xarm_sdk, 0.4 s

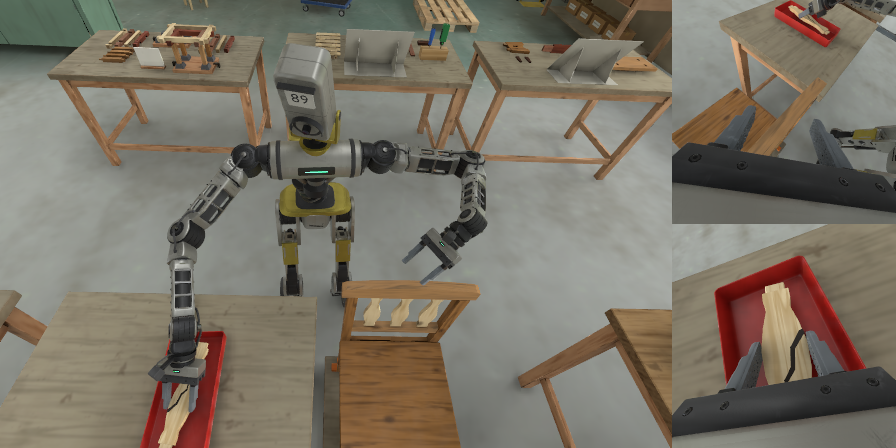R 687 -397 887, 70 -13 -71, -19 -98 -1, 57. L 432 268 1072, 33 -72 -61, -91 -42 0, 72. Base. Camera 899 -36 1870, -63 9 -77, 9 100 4
right.set_servo_cartesian([687.4, -396.6, 886.9, -179.2, -45.0, -11.5])
right.set_gripper_position(441)
left.set_servo_cartesian([431.6, 268.1, 1072.4, -179.8, -52.4, -65.4])
left.set_gripper_position(555)
base.move(0.0, 0.0, 0.0)

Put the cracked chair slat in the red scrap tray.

right.set_servo_cartesian([689.7, -397.4, 860.0, -179.3, -45.0, -11.4])
right.set_gripper_position(365)
left.set_servo_cartesian([431.5, 268.0, 1072.5, -179.7, -52.4, -65.5])
